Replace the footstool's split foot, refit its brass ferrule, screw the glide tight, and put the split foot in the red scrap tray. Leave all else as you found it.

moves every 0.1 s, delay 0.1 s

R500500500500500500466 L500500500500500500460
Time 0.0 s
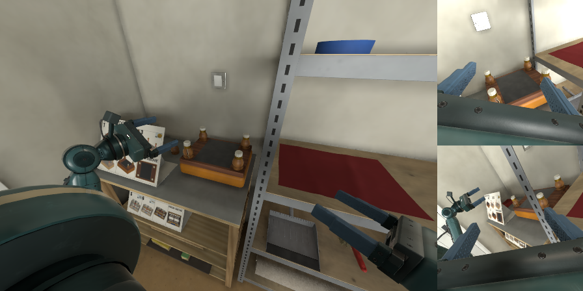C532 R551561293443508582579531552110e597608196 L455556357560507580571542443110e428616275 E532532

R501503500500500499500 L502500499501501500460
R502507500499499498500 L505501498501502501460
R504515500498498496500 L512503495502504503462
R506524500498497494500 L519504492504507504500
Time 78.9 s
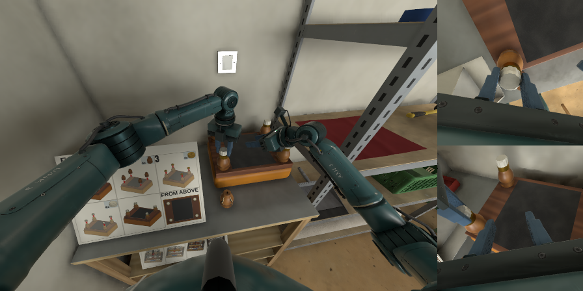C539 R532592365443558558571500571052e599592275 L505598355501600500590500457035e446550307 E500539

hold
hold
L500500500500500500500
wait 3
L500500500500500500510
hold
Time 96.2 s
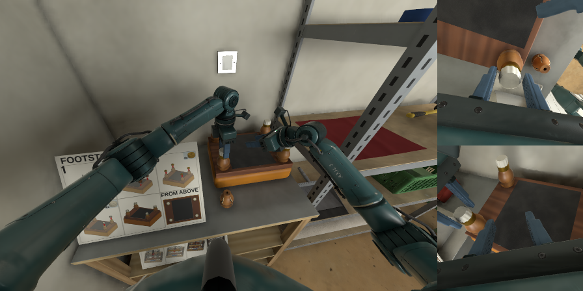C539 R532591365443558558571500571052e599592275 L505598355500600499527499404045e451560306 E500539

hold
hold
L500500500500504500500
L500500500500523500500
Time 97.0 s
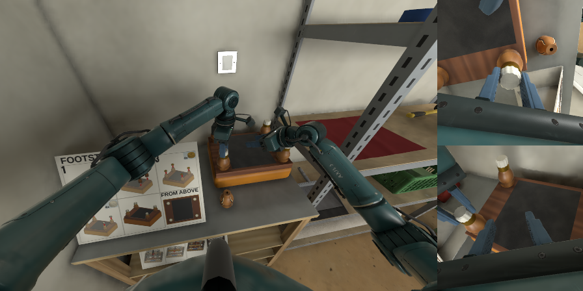C539 R532591365443558558571500571052e599592276 L505598355500600500465500407034e450559306 E500539

L500500501499557500500
L500500501499557500500
L500500501499558500500
L500500502499557500500
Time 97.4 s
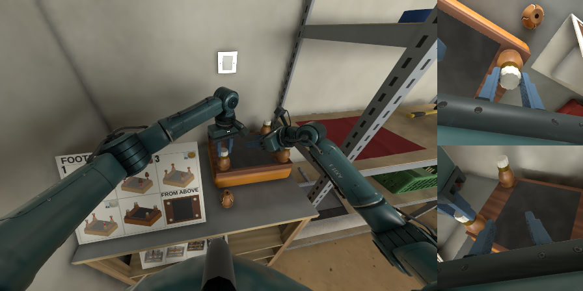C539 R532591365443558558571500570052e599592276 L505598355500600500407500464034e448556307 E500539

L500500502499557500500
L501500502499557500500e500492501
L501500502500557500500
L501500502500557500500
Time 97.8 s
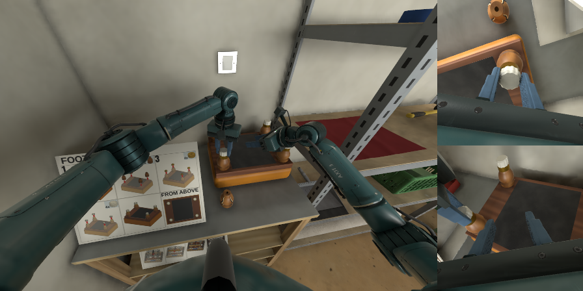C539 R532591365443558558571500570052e599592276 L504598355500600500411501545034e447554307 E500539

L502500502500557500500
L502500501500557500500
L502500501500558500500
L502500501500557500500e500494501
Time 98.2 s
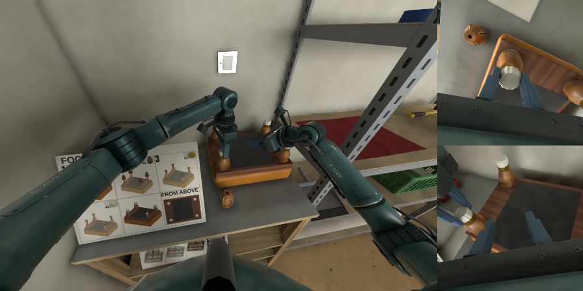C539 R532591365443558558571500571052e599592276 L504598355500600500474500596034e447553307 E500539

L502500501500557500500
L502500500499557500500
L502500500499557500500
L502500500499557500500e501494500
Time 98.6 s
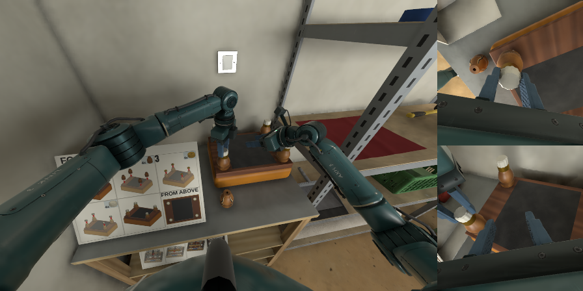C539 R532591365443558558571500571052e599592276 L504598355501600500554500584034e446551307 E500539

L502500499499557501500
L502500499499557501500
L501500499499557501500
L501500499499557501500
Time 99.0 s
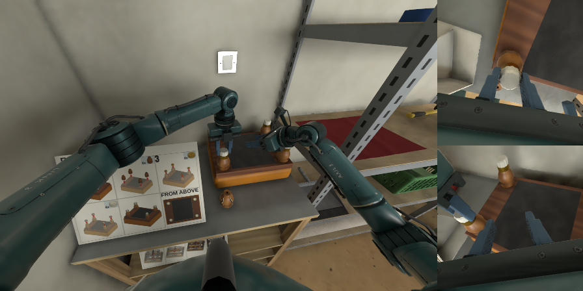C539 R532591365443558558571500571052e599592275 L504598355501600500599499517034e446550307 E500539

L501500499499553501511
L500500499499534501500
L500500499500513501500
hold
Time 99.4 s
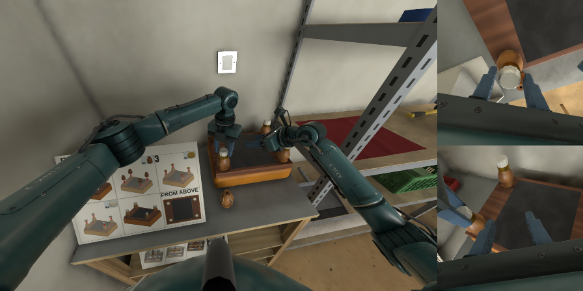C539 R532591365443558558571500570052e599592275 L504598355500600500590500457045e446549308 E500539

L500500500500500500500
hold
hold
L500500500500477500500e499497500
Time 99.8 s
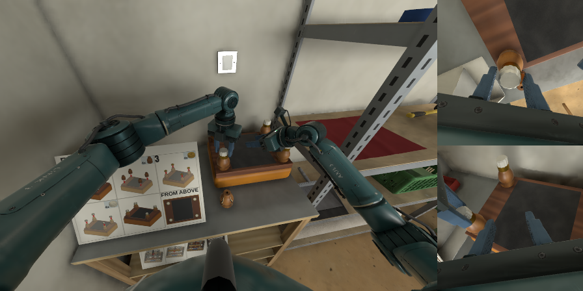C539 R532591365443558558571500571052e599592275 L505598355500600500590500456045e446549308 E500539

L500500500500453500500
L500500500500443500500
L500500500500443500500
L500500500501443500500
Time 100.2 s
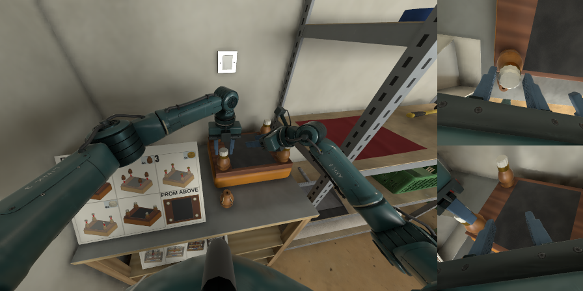C539 R532591365443558558571500571052e599592276 L505598355500600500598500519045e446549308 E500539

L500500500500443501500e501501499
L500500500500444500500
L500500500500443500500
L500500499500443500500
